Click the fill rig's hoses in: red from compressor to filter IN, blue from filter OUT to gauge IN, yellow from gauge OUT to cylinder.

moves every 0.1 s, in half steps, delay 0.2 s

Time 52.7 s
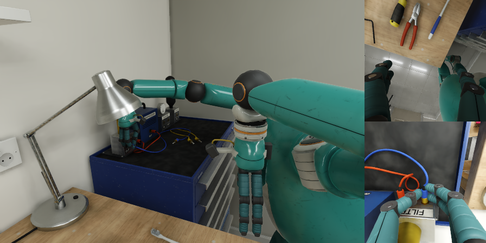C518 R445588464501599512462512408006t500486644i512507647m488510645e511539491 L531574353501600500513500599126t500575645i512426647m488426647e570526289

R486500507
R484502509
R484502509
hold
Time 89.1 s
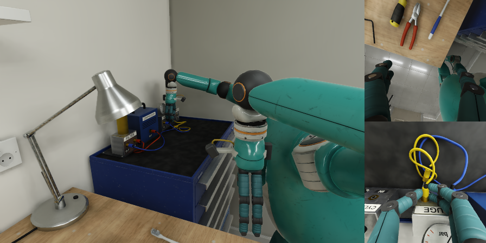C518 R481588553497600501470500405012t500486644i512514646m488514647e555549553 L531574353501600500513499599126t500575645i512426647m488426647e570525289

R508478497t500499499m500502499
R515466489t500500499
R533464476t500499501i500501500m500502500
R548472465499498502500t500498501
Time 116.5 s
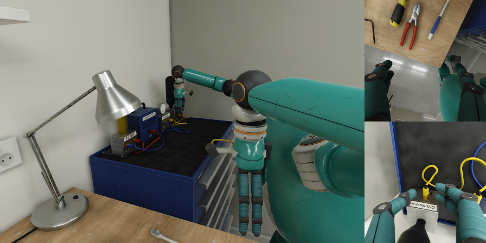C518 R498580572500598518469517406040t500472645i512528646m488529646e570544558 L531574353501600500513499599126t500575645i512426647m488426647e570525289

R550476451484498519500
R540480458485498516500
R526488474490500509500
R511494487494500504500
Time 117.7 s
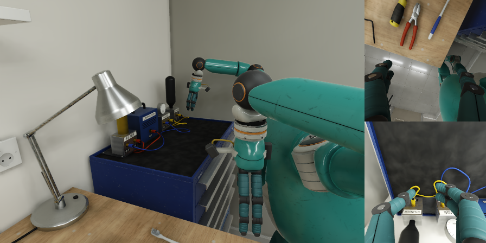C518 R510573560484599505469500405040t500472645i512528646m488528646e593528556 L531574353501600500513500599126t500575645i512426647m488426647e570525289

hold
hold
hold
hold
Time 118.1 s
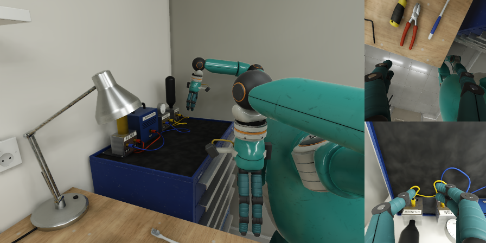C518 R510573560484599505469500405040t500472645i512528646m488528646e593528556 L531574353501600500513500599126t500575645i512426647m488426647e570525289

done
